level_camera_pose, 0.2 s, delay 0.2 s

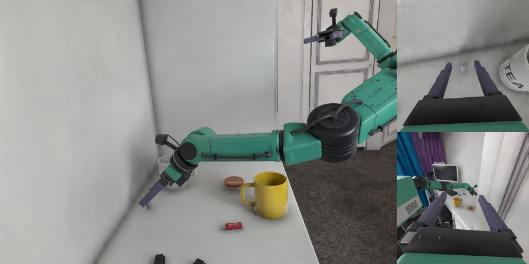R 433 9 1059, -66 7 -75, -74 10 66, 80. L -169 381 690, -70 69 18, 25 0 97, 56. Camera 420, -2 29 96, 100 9 0
R608502515434507425426510566080 L458595423430569518525500597056

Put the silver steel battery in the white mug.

L457596423430569518525500597056
